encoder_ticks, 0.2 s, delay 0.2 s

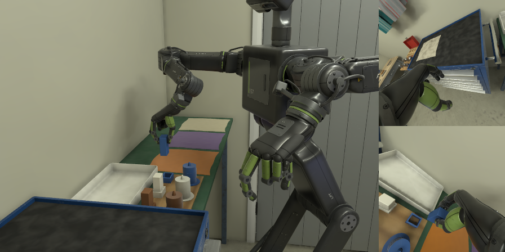R joints 95 26 -104 123 56 -99 124, 419 -88 146, -1 -1 -100, 90 -44 0, 20, tips 15 28 124, 24 62 126, 6 63 125, -10 43 56, -22 41 51. L joints 66 116 -67 116 91 -50 14, 332 529 237, 1 0 -100, -99 -17 -1, 64, tips 15 -7 125, 24 -86 125, 6 -86 125, -10 -40 66, -22 -39 60. Torso joints 479. Base. Camera 620 1065 532, -24 -93 -28, -97 26 -2
3123,2347,865,3451,2689,923,3457,20,15,28,124,24,62,126,6,63,125,-10,43,56,-22,41,51,2799,3371,1291,3366,3086,1474,2212,64,15,-7,125,24,-86,125,6,-86,125,-10,-40,66,-22,-39,60,479,0,0,2048

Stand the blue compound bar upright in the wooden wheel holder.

3062,2255,834,3380,2641,932,3502,5,17,46,119,23,52,123,6,54,121,-11,42,56,-21,41,51,2797,3372,1294,3368,3086,1474,2215,64,15,-7,125,24,-86,125,6,-86,125,-10,-40,65,-21,-39,60,479,0,0,2048
